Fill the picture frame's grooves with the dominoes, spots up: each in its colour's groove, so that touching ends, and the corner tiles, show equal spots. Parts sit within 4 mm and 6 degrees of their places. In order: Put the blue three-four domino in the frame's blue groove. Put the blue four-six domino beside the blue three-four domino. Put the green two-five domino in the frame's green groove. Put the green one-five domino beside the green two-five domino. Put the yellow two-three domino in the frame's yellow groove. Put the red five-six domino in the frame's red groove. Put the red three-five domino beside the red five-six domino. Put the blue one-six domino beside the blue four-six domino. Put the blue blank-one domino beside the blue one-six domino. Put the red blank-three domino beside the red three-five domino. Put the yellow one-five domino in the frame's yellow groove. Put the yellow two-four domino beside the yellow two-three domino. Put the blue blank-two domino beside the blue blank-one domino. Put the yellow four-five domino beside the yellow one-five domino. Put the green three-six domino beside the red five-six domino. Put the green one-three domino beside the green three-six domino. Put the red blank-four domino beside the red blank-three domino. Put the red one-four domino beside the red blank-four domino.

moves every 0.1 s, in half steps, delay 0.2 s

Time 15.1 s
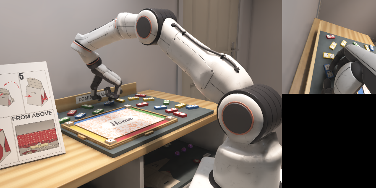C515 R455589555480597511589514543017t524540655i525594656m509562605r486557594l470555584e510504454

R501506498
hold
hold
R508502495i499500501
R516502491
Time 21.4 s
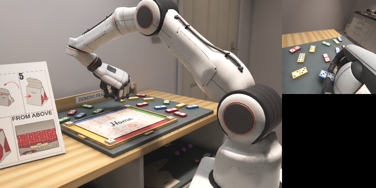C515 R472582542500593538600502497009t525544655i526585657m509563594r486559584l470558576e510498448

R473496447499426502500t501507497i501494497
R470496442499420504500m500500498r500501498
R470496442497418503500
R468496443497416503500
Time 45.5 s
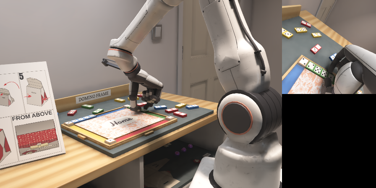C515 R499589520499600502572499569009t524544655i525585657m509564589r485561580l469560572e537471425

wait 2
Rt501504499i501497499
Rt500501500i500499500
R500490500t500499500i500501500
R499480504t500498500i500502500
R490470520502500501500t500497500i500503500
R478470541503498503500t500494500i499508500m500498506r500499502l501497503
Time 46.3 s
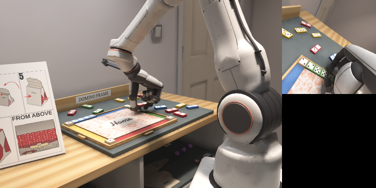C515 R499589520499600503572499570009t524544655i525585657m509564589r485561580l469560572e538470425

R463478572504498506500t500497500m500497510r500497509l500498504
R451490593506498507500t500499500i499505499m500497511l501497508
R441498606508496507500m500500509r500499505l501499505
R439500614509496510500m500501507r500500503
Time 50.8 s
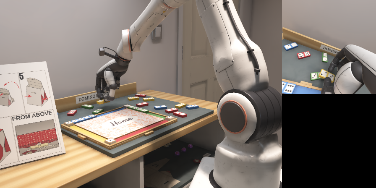C515 R457581529489598486440505580009t525545655i525586657m509564589r486560580l469559573e538474435

R470498427496428499500
R465500421496424499500
R463500416496420499500
R462500411494416498500
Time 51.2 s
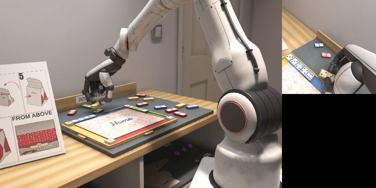C515 R452581515498598482410506544009t525545655i525586657m509564589r486560580l469559573e536475437

R463498410495416496500
R463498410497418497500
R464500412497420497500
R470504419497428497500
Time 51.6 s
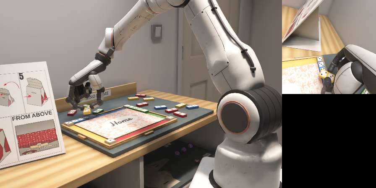C515 R445581497511598485402509484009t525545655i525586657m509564589r486560580l469559573e529480440

R477512436497444497500
R484518456497460497500
R492520476496478499500
R498516489
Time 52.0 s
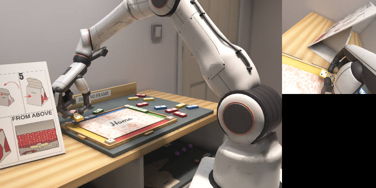C515 R439582481519598494424511436009t525545655i525586657m509564589r486560580l469559573e519486441

R501508496498498499500
R503502499498500499500
R501498498
hold
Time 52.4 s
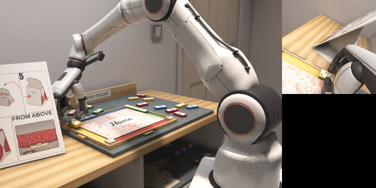C515 R438586478521598495431511429009t525545655i525586657m509564589r486560580l469559573e515488441

hold
R502502501495502496500
R503504503492502493500
R500508504494502493500
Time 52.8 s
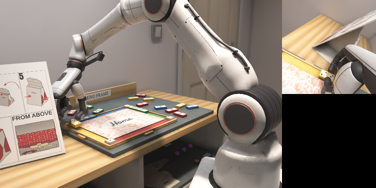C515 R437586478521597493430510429009t525545655i525586657m509564589r486560580l469559573e515489441

R500508500
R501508498
R501504498
R499502497
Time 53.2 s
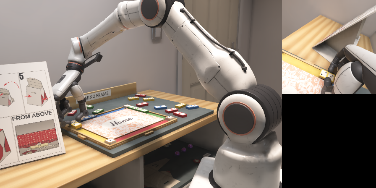C515 R437588478525596489430510429009t525545655i525586657m509564589r486560580l469559573e513492444

R499502497
R500502500496498505500
R501500503493498508500
R503500503490500509500
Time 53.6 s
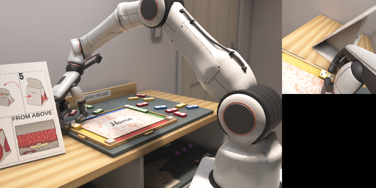C515 R437589478525596489430510429009t525544655i526585657m509564589r486560580l469559573e513492444

R503500503490502509500
hold
R502500501499500502500
hold
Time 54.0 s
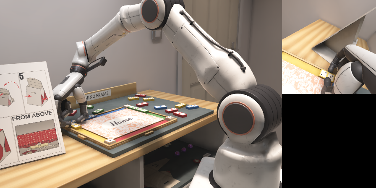C515 R437589478518597483430501429009t525544655i526585657m509564589r486560580l469559573e513494447

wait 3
Rt500504499i500497499
Rt501500500i500499500
R503492499t500499500i500501500
R501482503500502500500t500498500i500502500
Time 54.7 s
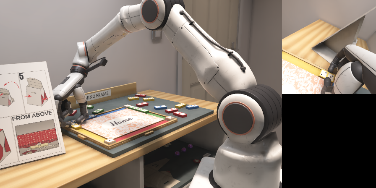C515 R437589478518597483430500429009t525544655i525585657m509564589r486560580l469559573e514494447

R500474517505508504500t500497500i500503500
R498472535511518506500t499494500i499508500m500498507r500497504l500500503
R494476562519532507500t499497499m500499508r500497509l501497507
R491484586525544507500m500499508r500497509l500498505
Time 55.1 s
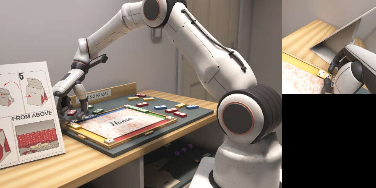C515 R437586481516598484427501432013t525542655i525587657m509564589r486560580l469559573e515493446

R490490603531550507500m500500509r500500504l501497507
R486494612538554508500m500500508r500500503l501499506
R485496610539554504500m500500506r500500503l501498504
R486500601536550501500l501500502
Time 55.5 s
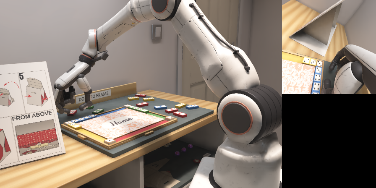C515 R434583502509600499408508461017t524539654i524594657m509562601r486557588l469556581e520488445

R487506576530536500500r500500503
R489512552522524499500l500500501
R495514526513512500500l500500501
R498512510508504501500m500500501
